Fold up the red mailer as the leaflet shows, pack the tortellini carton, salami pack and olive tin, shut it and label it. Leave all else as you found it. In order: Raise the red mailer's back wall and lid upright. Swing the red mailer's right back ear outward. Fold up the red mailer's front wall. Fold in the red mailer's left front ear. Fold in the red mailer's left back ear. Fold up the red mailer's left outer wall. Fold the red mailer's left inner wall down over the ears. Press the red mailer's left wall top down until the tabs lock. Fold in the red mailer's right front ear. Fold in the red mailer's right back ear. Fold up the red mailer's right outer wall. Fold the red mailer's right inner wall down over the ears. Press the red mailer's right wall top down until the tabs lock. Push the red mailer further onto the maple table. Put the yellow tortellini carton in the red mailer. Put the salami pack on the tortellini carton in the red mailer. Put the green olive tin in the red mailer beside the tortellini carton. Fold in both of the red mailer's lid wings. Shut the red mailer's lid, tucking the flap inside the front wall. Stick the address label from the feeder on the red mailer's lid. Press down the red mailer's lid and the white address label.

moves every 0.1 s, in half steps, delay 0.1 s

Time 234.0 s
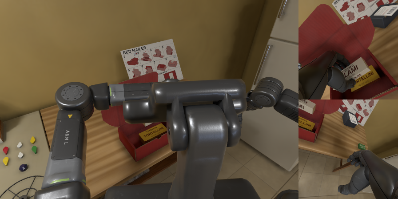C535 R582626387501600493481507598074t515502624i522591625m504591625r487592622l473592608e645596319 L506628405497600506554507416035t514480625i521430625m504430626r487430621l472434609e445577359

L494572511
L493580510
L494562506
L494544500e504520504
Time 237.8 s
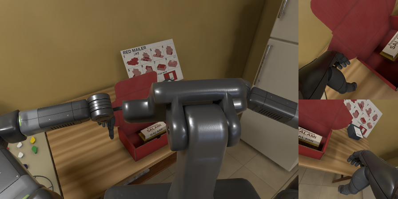C535 R558628399499600502473498596074t515502624i522591625m504591625r487592622l473592608e633596338 L455629382499600499520499402056t515489625i521418625m504418626r487417622l473415610e387585319

R467502513 L404488454496520499500
R469500514506498500500 L404488454494520500500
R467500513506498500500 L406488456494520500500
R469500514504496501500 L407488457496520499500
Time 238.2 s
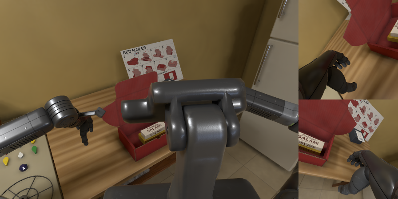C535 R551629402499600505471495596074t515502624i522591625m504591625r487592622l473592608e628597344 L434627373500600496506496400056t515489625i521418625m504418626r487417622l473415610e377593295

R470502513504496501500 L413488457496518499500
R482500507 L446492474497512500500
L483496491
L501498499
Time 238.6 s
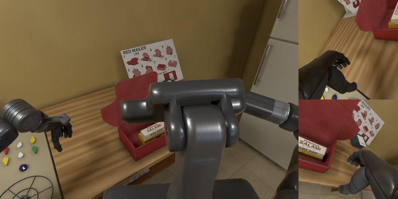C535 R545629404498600507469493595074t515502624i522591625m504591625r487592622l473592608e625597346 L419626366501600494495494400056t515489625i521418625m504418626r487417622l473415610e376598282

hold
hold
R501498499
hold
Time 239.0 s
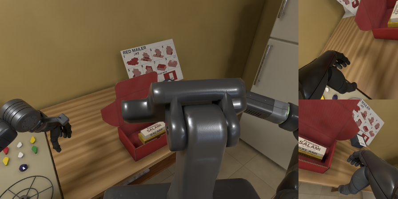C535 R545629404498600507470493595074t515502624i522591625m504591625r487592622l473592608e625597346 L419626366500600493495493400056t515489625i521418625m504418626r487417622l473415610e376598282

R503498500
hold
hold
hold
B500497502
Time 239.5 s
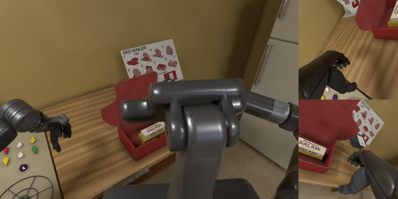C535 R546629405498600507469493595074t515502624i522591625m504591625r487592622l473592608e625597346 L419626366500600493495493400056t515489625i521418625m504418626r487417622l473415610e376598282

B500488509
B500475520
R511500500 B500463530
B500452537
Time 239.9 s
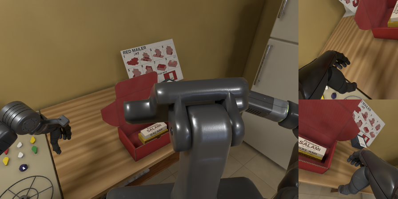C535 R546629406498600507466493594074t515502624i522591625m504591625r487592622l473592608e632598352 L422626362501600493499493400056t515489625i521418625m504418626r487417622l473415610e385598275

R507500499 B501445543
B501439549
B501438550
B501437550
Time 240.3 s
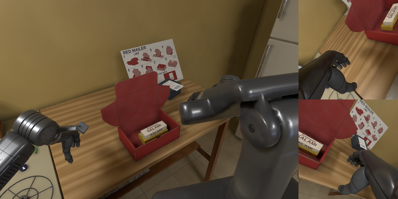C535 R554629411497600506455493589074t515502624i522591625m504591625r487592622l473592608e641598365 L435625353501600494510493401056t515489625i521418625m504418626r487417622l473415610e404598264

B502440548
B501446543
B501456536
B500466527
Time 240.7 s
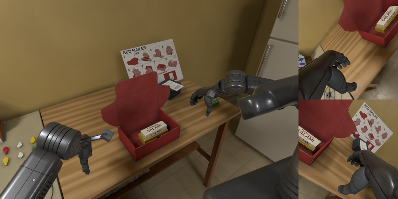C535 R560629418496600506442493581074t515502624i522591625m504591625r487592622l473592608e654597389 L452625342502600494526493404056t515489625i521418625m504418626r487417622l473415610e438598248

B500478518
B500491508
hold
hold
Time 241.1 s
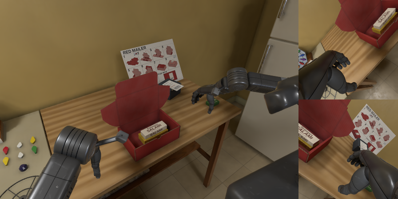C535 R561629421496600506438493578074t515502624i522591625m504591625r487592622l473592608e655597394 L456625340502600494530493405056t515489625i521418625m504418626r487417622l473415610e445598245

hold
hold
hold
hold
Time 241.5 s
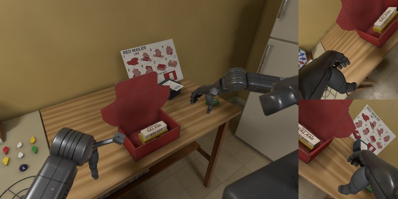C535 R560629420496600506438493578074t515502624i522591625m504591625r487592622l473592608e655597394 L455626339503600494530493405056t515489625i521418625m504418626r487417622l473415610e445598246

hold
hold
R511500514500516500500t500495500i499505500m500505500r500504500l499505498
R520502531500530500500t500491500i499508500m500509500r500509500l499508497
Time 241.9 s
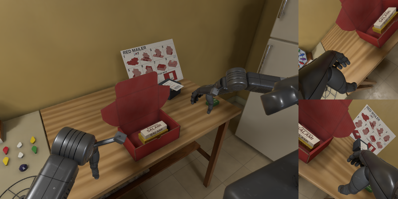C535 R560629420496600506438493578074t515502624i522591625m504591625r487592622l473592608e656597394 L455626340502600494530493405056t515489625i521418625m504418626r487417622l473415610e445598246

R522504537500536500500i500508500
R522504537500538500500l500504498
R521504535500538500500
R522504534500536500500
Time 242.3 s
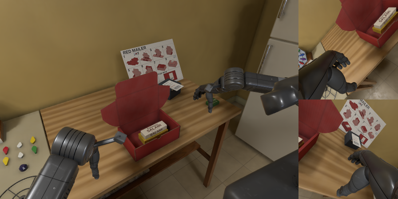C535 R565630429498600506463493592092t515493624i521600625m504600625r487601622l472600605e653598395 L455626340502600494530493405056t515489625i521418625m504418626r487417622l473415610e445598246

R524504536500536500500
R522504537501538501500
R521504535501538499500e479494507
R524504536501536499500e480492506
